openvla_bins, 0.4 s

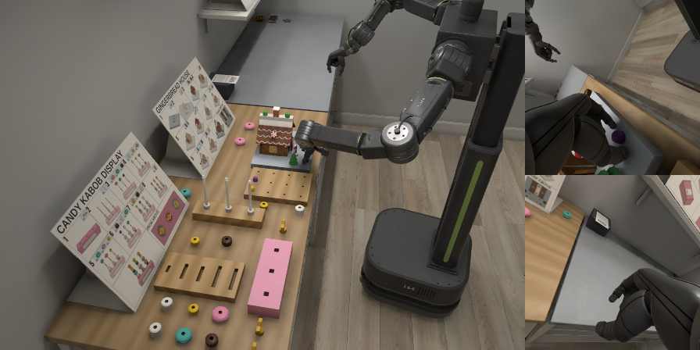R 302 -429 1853, 1 79 61, -78 -37 50, 20, tips 13 17 105, 13 62 106, 5 36 62, -8 34 56, -18 33 50. L 158 -59 1590, -21 69 70, -44 57 -69, 18, tips 13 -17 105, 13 -59 105, 6 -36 62, -8 -34 55, -18 -33 49. Base. Camera 969, -1 -79 -62

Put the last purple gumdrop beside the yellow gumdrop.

128 128 128 128 128 128 65 128 128 128 128 128 128 128 128 128 128 128 128 128 128 128 123 107 101 128 119 121 48 128 125 127 128 128 128 128 128 128 128 128 128 128 128 128 128 128 128
